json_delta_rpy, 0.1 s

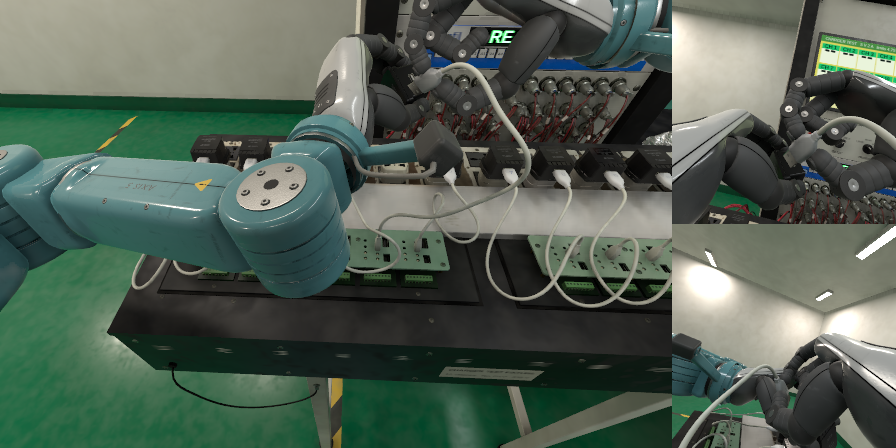R 482 -54 197, -25 73 -63, 34 68 65, 4, tips 17 33 106, 20 59 109, 7 45 62. L 549 -57 165, 64 -68 -35, -75 -45 -49, 31, tips 15 -24 124, 20 -69 125, 4 -70 125. Camera 215 3 325, 66 3 -75, 4 -100 0

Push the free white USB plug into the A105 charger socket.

{"right": {"position": {"x": 5.2, "y": -1.6, "z": 5.8}, "rotation": {"roll": 0.0, "pitch": 3.2, "yaw": -2.6}, "grip": 0.00}, "left": {"position": {"x": 0.1, "y": 0.4, "z": 1.2}, "rotation": {"roll": -0.2, "pitch": -0.5, "yaw": 1.0}, "grip": 0.16}}
